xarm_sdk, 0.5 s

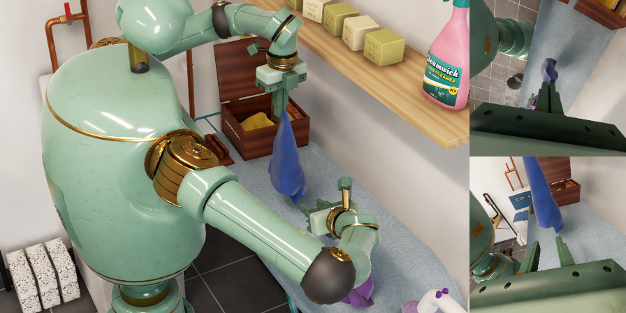R 382 -144 1017, 1 93 -37, 100 -2 -1, 32. L 375 16 1191, -1 -1 -100, 99 15 -1, 2. Base. Camera -268 -1173 2016, 33 75 -58, 91 -41 -1
right.set_servo_cartesian([382.5, -143.5, 1017.5, -178.8, -68.1, 87.8])
right.set_gripper_position(245)
left.set_servo_cartesian([374.9, 15.7, 1191.4, -179.6, 0.5, 98.7])
left.set_gripper_position(14)
base.move(0.0, 0.0, 0.0)

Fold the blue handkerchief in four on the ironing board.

left.set_servo_cartesian([375.2, 15.9, 1191.1, -179.6, 0.5, 98.7])
left.set_gripper_position(2)
